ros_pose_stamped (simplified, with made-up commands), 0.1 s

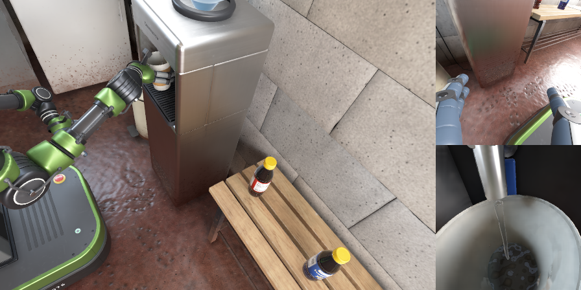R 645 58 741, 93 19 -33, 20 -98 0, 33, tips 0 -26 145, 12 24 146, -12 23 146. L 325 128 446, 66 -50 -55, -58 -81 4, 126, tips 0 75 145, 12 -74 147, -12 -74 147. Camera 301 -647 1335, 42 45 -79, 83 -54 14
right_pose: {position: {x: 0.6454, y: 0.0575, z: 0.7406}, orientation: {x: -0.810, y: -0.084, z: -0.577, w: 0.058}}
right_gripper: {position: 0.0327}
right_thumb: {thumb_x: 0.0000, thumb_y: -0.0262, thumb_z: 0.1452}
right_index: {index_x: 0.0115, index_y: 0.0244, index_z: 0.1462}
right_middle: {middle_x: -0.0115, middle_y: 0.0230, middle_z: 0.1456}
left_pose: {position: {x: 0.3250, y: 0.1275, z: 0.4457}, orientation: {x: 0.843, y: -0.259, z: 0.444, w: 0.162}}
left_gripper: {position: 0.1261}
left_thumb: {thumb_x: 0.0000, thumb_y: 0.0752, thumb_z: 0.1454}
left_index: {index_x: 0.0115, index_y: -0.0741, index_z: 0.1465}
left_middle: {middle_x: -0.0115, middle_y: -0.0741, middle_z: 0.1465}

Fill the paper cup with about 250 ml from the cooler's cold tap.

right_pose: {position: {x: 0.6490, y: 0.0571, z: 0.7418}, orientation: {x: -0.815, y: -0.084, z: -0.570, w: 0.059}}
right_gripper: {position: 0.0180}
right_thumb: {thumb_x: 0.0000, thumb_y: -0.0218, thumb_z: 0.1446}
right_index: {index_x: 0.0115, index_y: 0.0216, index_z: 0.1461}
right_middle: {middle_x: -0.0115, middle_y: 0.0218, middle_z: 0.1455}
left_pose: {position: {x: 0.3249, y: 0.1275, z: 0.4456}, orientation: {x: 0.842, y: -0.259, z: 0.444, w: 0.161}}
